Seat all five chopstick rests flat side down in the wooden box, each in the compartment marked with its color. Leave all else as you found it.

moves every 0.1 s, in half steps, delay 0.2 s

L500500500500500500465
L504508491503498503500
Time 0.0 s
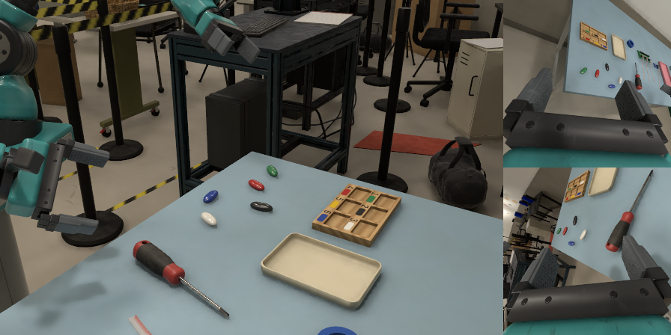C527 R446589404588539527497561420094 L495569528561542432442465426094

L512518477506492511500
L520530461510486517500
L525542448513482521500
L529548440515480524500
L529548439518478523500
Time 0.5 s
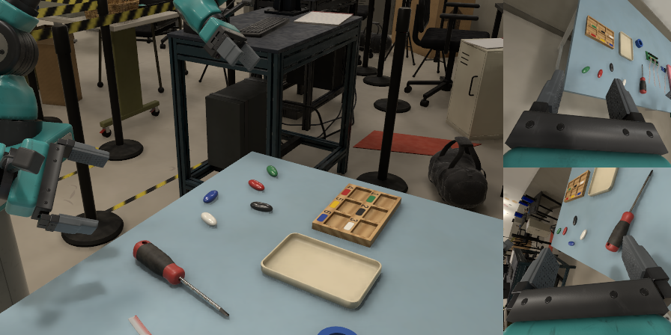C527 R446589404588539527497561420094 L499576520561553441454464419059

L529546439519476522500
L530546441519474522500
L530546443518474519500
L530546443519474515500
L527544444520472513500
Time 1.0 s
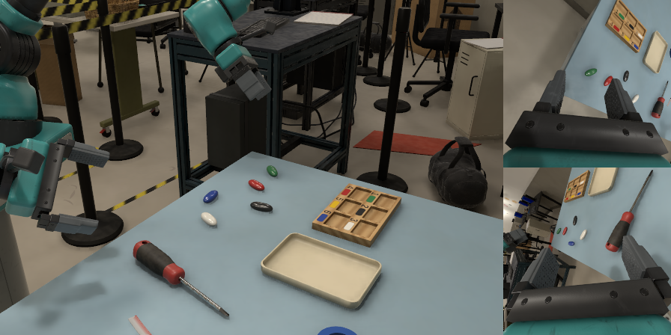C527 R446589404588539526497561420094 L508589503558574466481472406059

L526544446520470513500
L526548452519470511500
L521552457520470509500
L516550468518472508500
L509548480516476509500
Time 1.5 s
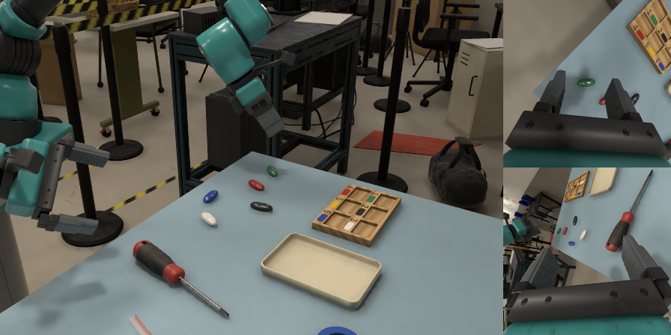C527 R446589404588539526497560420094 L515602489554584497511489401059

L504538491512482508500
L502528496507488503500
L502516501504494502500
L502506501
hold
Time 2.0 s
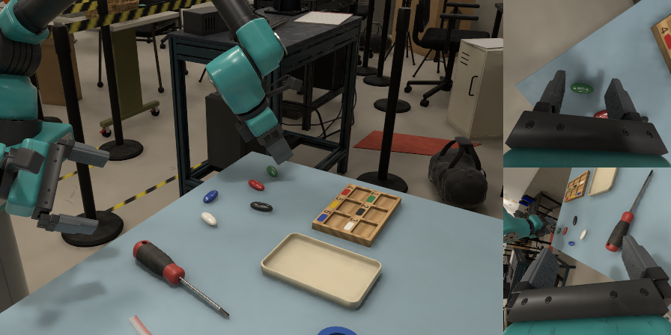C527 R446589404588539527497561420094 L516611486549586513526500404059

hold
L500502500
L499514502500498500500
L497528501
L499534502
L498530504
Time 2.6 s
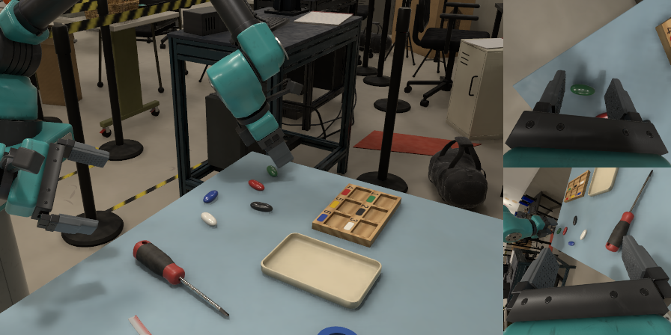C527 R446589404588539527497561420094 L516615486548586514527500404059

L499522502
L498512499
L500504500
hold
L500500500500500500482
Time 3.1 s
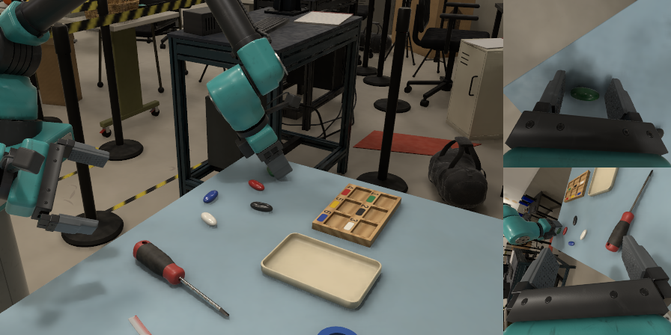C527 R446589404588539527497561420094 L516620487549586514527500404059

hold
hold
hold
L500500500500500500495
hold
hold
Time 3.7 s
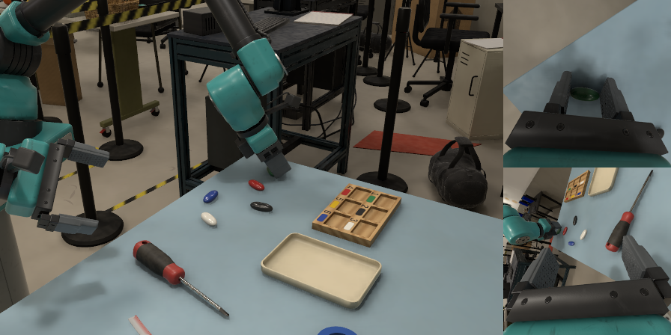C527 R446589404588539527497561420094 L516620487549586514527500404044

hold
L503476499500504500500
L509454495500510500500
L530446476500518500500
L555454459500526500500
L571468448498530499500
L579486445498530499500
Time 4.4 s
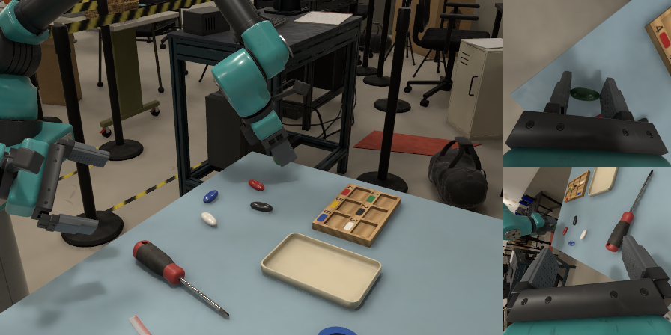C527 R446589404588539527497561420094 L522609482550586508514500401044

L583498441500530500500
L583500441498530499500
L581502440498532499500
L581502440499532497500
L583504441499530497500
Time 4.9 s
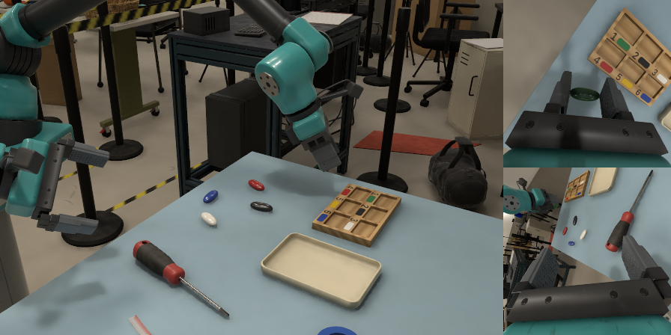C527 R446589404588539527497560420094 L544607466549587493486500401044

L580504444498528499500
L574510447498528499500
L562516455499524497500
L539522471499516497500
L520522485500510500500
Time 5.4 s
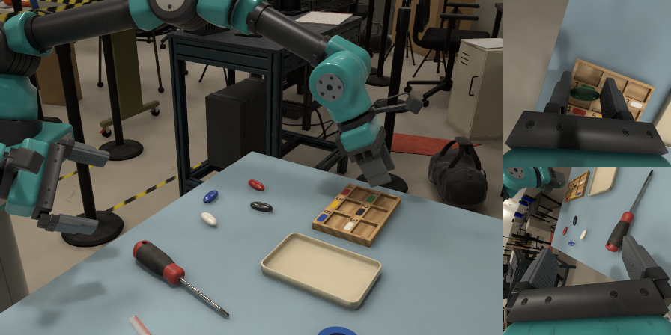C527 R446589404588539526497560420094 L564609451546586480460500408044

L507514494500504500500
hold
L500502500
hold
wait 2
L500508500
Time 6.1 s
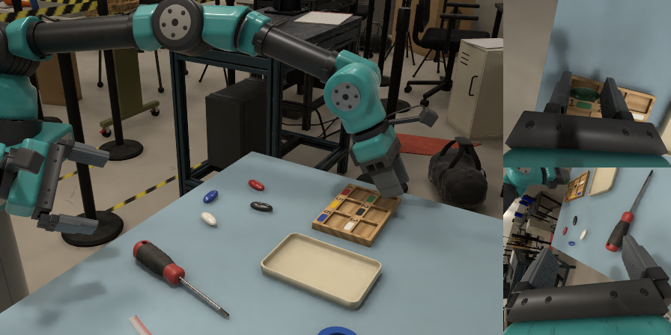C527 R446589404588539527497561420094 L567612449545586478456500410044

L500516500
L497520501
L497516501
L500512500
L500508500
hold
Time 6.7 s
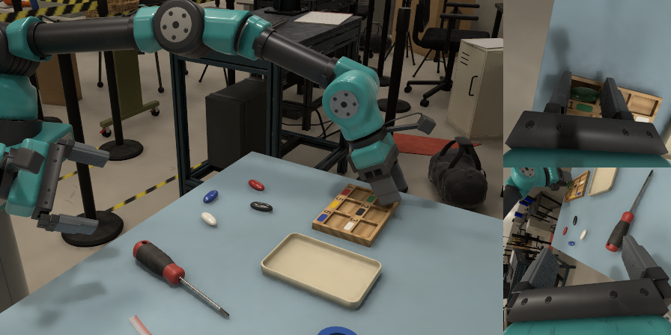C527 R446589404588539527497561420094 L567616449545586478456500410044

hold
L500500500
hold
L500500500500500500510
L500500500500500500503
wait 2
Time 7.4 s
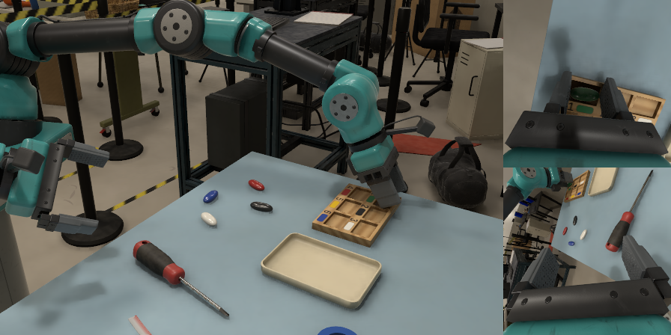C527 R446589404588539527497561420094 L567617449545586478456500410051

hold
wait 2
L497480501500496500500
L489462504500490500512
L470460513502478501500
L449470521501468503500
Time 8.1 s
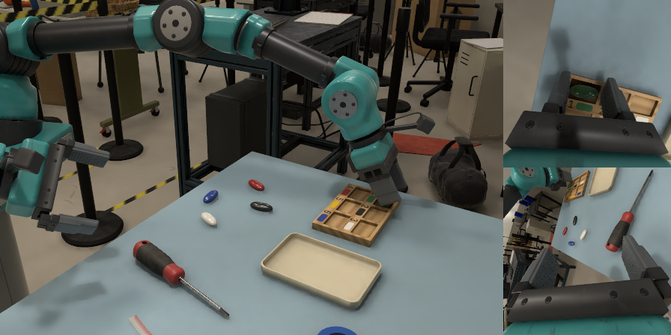C527 R446589404588539527497561420094 L566612449546586479460500409050

L437478524501466503500
L433488527501466503500
L431496526500464504500
L431500526500464504500
L431502528502464505500
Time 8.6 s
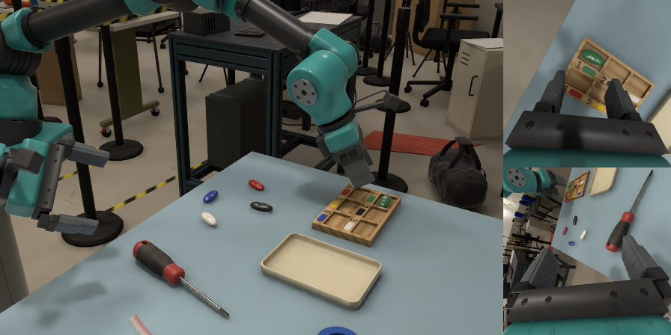C527 R446589404588539527497561420094 L549607456549587495490499400059

L430500526502464505500
L430500526500464504500
L431502526501464503500
L430502526501464503500
L428502525500464504500
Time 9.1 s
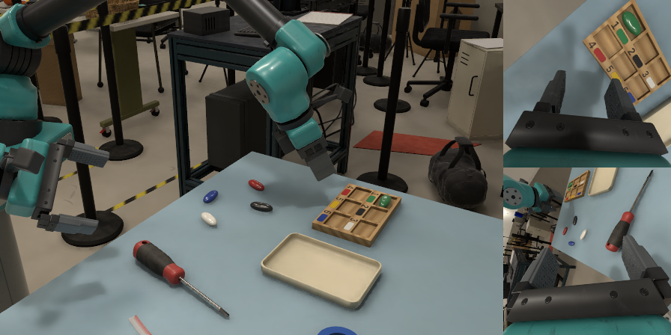C527 R446589404588539527497561420094 L530608464545588511524499403059

L429502527500464504500
L431506526500464504500
L439510523498468504500
L448516518498472504500
L466518511501480503500
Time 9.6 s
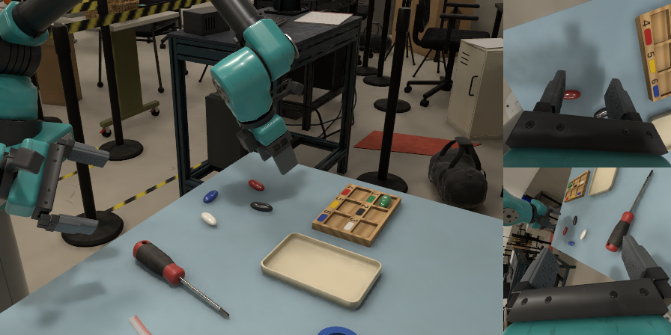C527 R446589404588539527497561420094 L512609471538590523554499416059

L484518506502488501500
L493512501
L497504501
hold
hold
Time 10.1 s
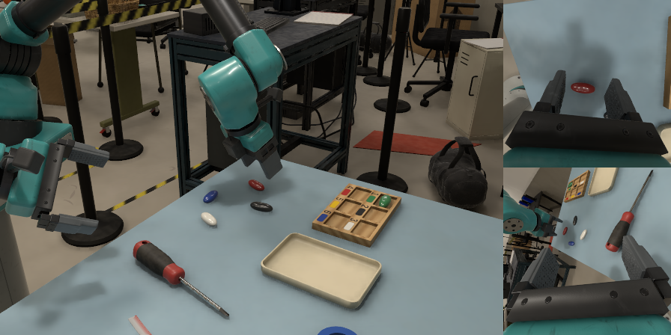C527 R446589404588539527497561420094 L507612472534590527562500422059

L500514500
L500528500499498502500
L498532499
L497528501
L499520502
L500514500
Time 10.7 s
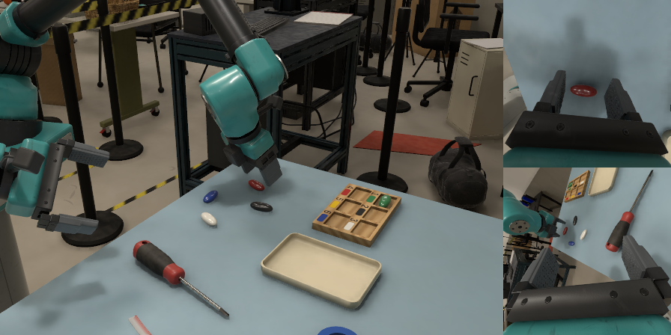C527 R446589404588539527497561420094 L506618472533590527563500422059

hold
hold
L500500500500500500482
L500500500
hold
